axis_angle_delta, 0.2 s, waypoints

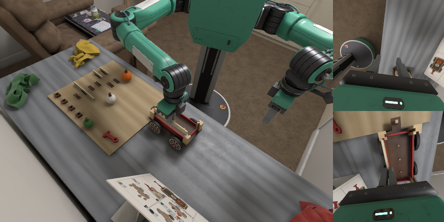R 690 -55 127, 0 0 -100, -93 36 0, 4. L 620 265 230, 1 -2 -100, 93 -37 1, 46. Camera 1125 46 724, -61 -17 -78, -34 94 6

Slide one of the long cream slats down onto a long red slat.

right position: 0.0 -0.1 0.0; gripper: 0.0
left position: 0.0 0.0 0.0
